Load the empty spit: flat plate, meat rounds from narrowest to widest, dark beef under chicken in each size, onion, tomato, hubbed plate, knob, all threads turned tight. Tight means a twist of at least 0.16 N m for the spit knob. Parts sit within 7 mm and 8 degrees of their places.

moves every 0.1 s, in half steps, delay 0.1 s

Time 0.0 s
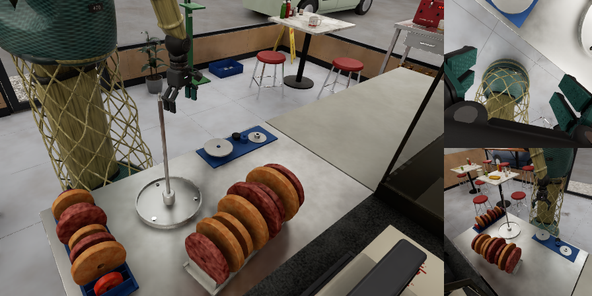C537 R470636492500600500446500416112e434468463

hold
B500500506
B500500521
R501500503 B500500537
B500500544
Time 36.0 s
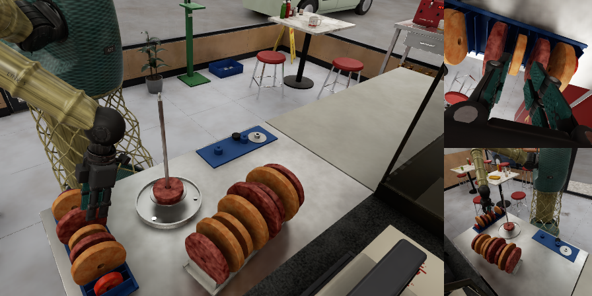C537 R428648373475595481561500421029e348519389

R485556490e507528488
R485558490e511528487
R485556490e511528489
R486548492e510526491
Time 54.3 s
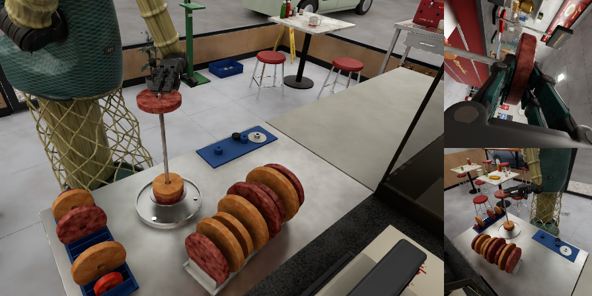C537 R467593425498500400500400500020e422481471

R501592503e573568518
R500600500e579572539
R499598502e573580522
R499598504e563586499
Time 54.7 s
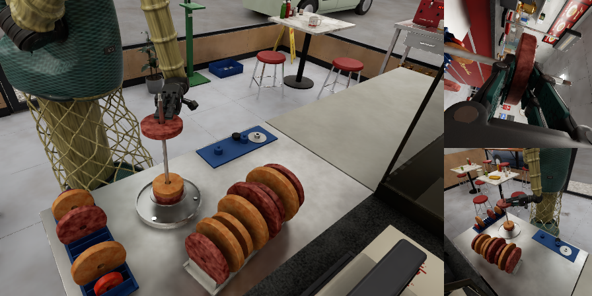C537 R468611425498500400500400500020e438496474

R498602499e557592490
R500602500e551592485
R499602502506500500500e539584477
R499600502513500501500e528570472
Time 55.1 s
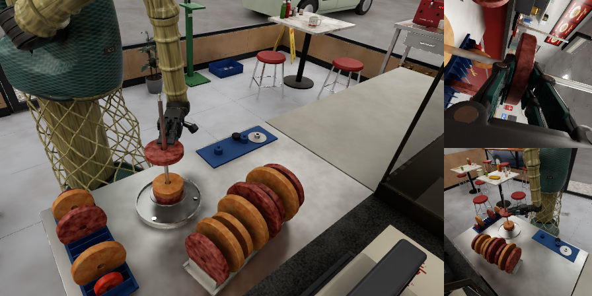C537 R468634425498500400500400500020e451515473

R498588499517500500500e516556470
R498572499517498500500e509542471
R499552502511498498500e506532479
R499532502505500498500
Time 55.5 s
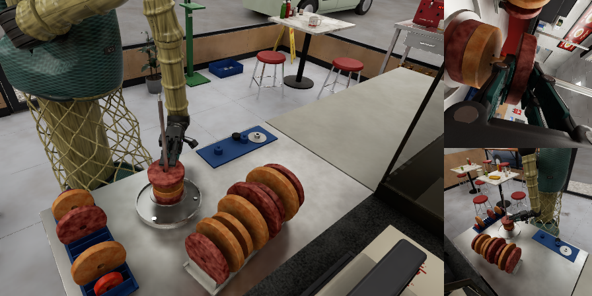C537 R468654425498511401500401489020e456529467

R499516502
hold
hold
hold
R499498502500500500510
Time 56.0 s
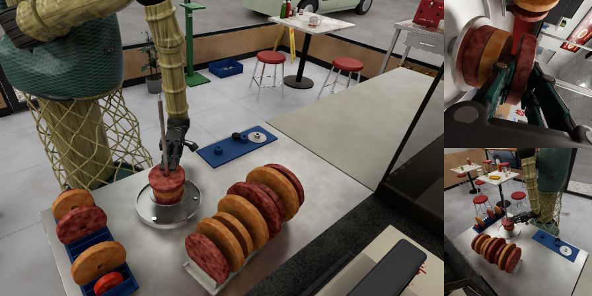C537 R468659425498514401499401486020e456533466

R499498502500500500506
hold
hold
R501500509
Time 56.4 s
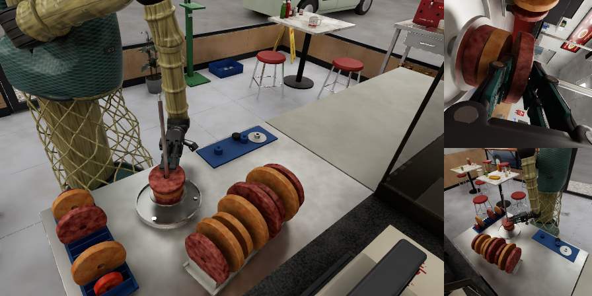C537 R468659425498514401499401486026e456532466

R501498526
R499498540
R500498549e508504523
R500492554503500503500e503494519
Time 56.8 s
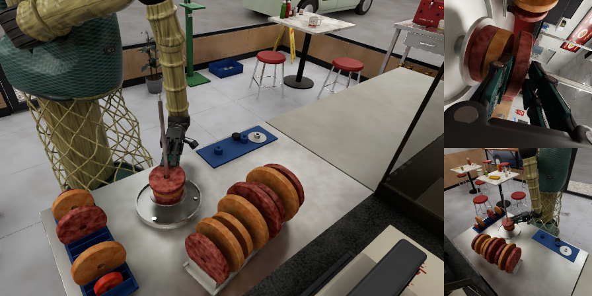C537 R468659430498514401499401486026e457532469

R500480554507502509500e496476516
R499472547511504515503e487462506
R494476536517506522500e478458489
R489484523522506526500e472460472
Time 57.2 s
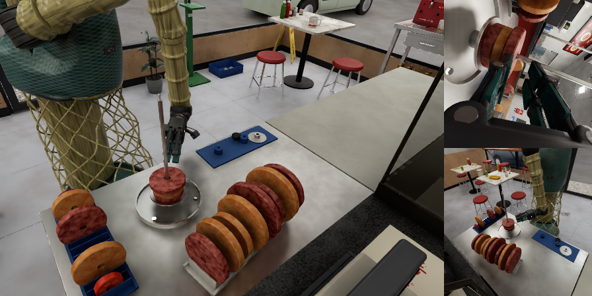C537 R468655442496519402506402481026e457528472

R487488512526506527500e468462462
R481490503527506525500e466464455
R475490499527504525500e463468447
R468492489527504525500e458472438
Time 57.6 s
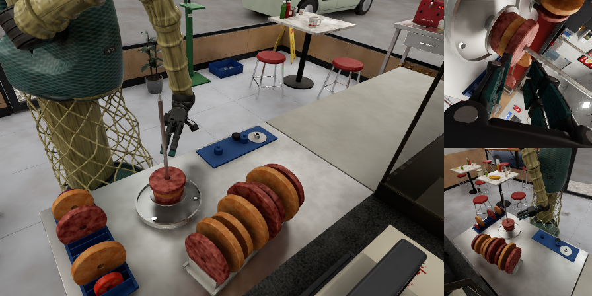C537 R464652445487535407523410463029e450519464

R461494478527504524503e452474436
R457494472527504524500e446474429
R450492468527504524500e440476423
R444494461527504524500e433478418
